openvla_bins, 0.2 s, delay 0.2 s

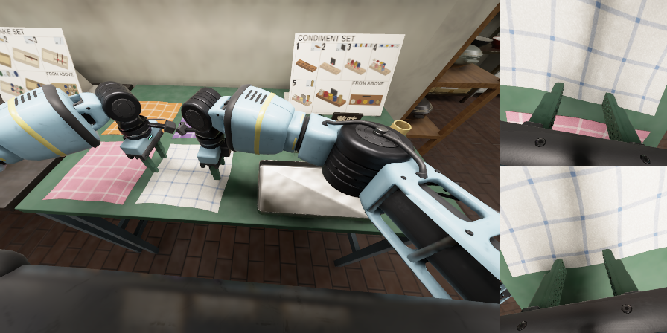R -96 7 519, 1 61 79, 12 -78 61, 48. L -294 -16 536, 0 62 79, -12 78 -61, 51. Base. Head 4 52. Camera 458, 0 -62 -79

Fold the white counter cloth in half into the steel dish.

127 133 134 128 128 128 112 128 132 134 128 128 128 117 128 128 128 128 128
